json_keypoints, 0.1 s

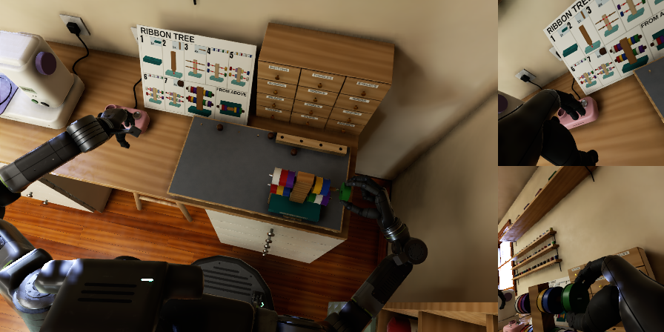R 399 -348 211, 25 95 -18, 72 -6 69, 42, tips 15 18 124, 24 75 125, 6 74 125, -10 42 56, -22 42 51. L 475 317 187, 0 0 -100, -98 -21 0, 58, tips 15 -10 124, 24 -83 125, 6 -83 126, -10 -40 66, -21 -39 59. Base. Camera 77 -132 1059, 38 7 -92, 18 -98 0
{"right": {"points": [369.0, -462.0, 233.0, 376.8, -346.2, 189.6, 421.3, -349.7, 232.3], "thumb": [14.8, 17.8, 124.3], "index": [24.2, 74.6, 125.4], "middle": [6.0, 74.4, 125.2], "ring": [-9.8, 42.4, 56.1], "little": [-21.6, 41.6, 50.8]}, "left": {"points": [474.9, 316.9, 306.6, 437.0, 309.0, 186.5, 513.2, 325.2, 186.7], "thumb": [15.2, -10.3, 124.3], "index": [23.8, -82.9, 125.4], "middle": [6.3, -83.3, 125.7], "ring": [-9.6, -39.8, 66.1], "little": [-21.0, -39.3, 59.2]}, "base": [0.0, 0.0, 0.000]}

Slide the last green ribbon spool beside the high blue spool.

{"right": {"points": [371.3, -459.4, 231.6, 382.2, -343.5, 194.2, 416.3, -345.8, 226.7], "thumb": [17.2, 46.8, 116.2], "index": [22.0, 58.4, 121.6], "middle": [5.9, 59.1, 120.3], "ring": [-9.9, 42.6, 55.9], "little": [-21.1, 41.1, 51.6]}, "left": {"points": [475.1, 316.9, 306.5, 437.1, 308.9, 186.5, 513.4, 325.1, 186.6], "thumb": [15.2, -10.6, 124.3], "middle": [6.3, -83.5, 125.7], "ring": [-9.7, -39.7, 66.1], "little": [-21.5, -39.3, 58.4]}}
